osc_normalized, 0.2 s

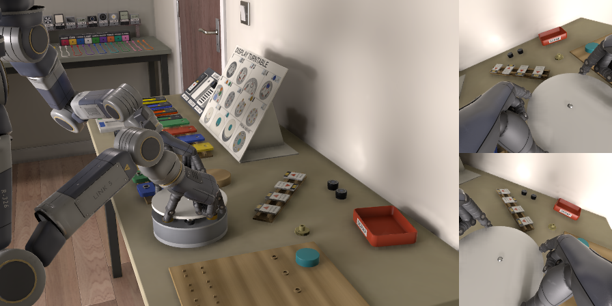R 433 -58 74, -4 33 -94, 100 10 0, 72, tips 15 -14 122, 15 103 124, 6 44 75, -10 40 66, -22 40 59. L 419 71 75, 4 -33 -94, -99 -10 0, 72, tips 14 12 122, 15 -106 124, 6 -44 75, -10 -41 66, -21 -40 59. Base. Camera 345 -1062 596, 15 92 -36, 99 -17 -2

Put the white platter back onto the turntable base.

[0.000, 0.000, -0.031, 0.000, 0.000, 0.000, -0.20, 0.000, -0.006, -0.004, 0.000, 0.000, 0.000, 0.000, 0.000, 0.000, 0.000, 0.000, 0.000, 0.000, 0.000, 0.000, 0.002, 0.004, -0.030, 0.000, 0.000, 0.000, -0.18, 0.000, 0.000, 0.000, 0.007, 0.004, 0.002, 0.000, 0.000, 0.000, 0.000, 0.000, 0.000, 0.000, 0.000, 0.000, 0.000, 0.000, 0.000]
